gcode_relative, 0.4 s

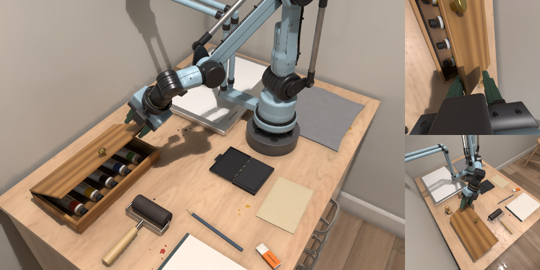R 289 -268 129, 3 -56 -83, 0 -83 56, 41. Camera 779 277 765, -60 -41 -69, -56 83 0

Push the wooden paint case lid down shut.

G91 G1 X-0.1 Y24.0 Z-43.7 A-6.2 B0.9 C-0.9 S41.3
